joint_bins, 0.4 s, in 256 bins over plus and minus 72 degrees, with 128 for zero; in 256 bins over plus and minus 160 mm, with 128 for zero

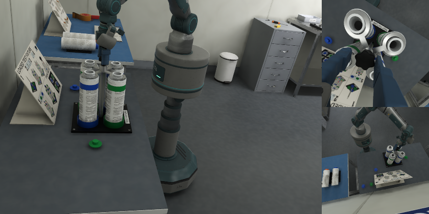R joints -26 41 75 0 63 33, 619 291 1073, 1 0 -100, 12 99 0, 59. Torso joints 254. Base. Camera 1080 1515 1584, -48 -74 -48, -87 47 15

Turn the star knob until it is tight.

128 123 138 128 123 45 168 128 128 128 128
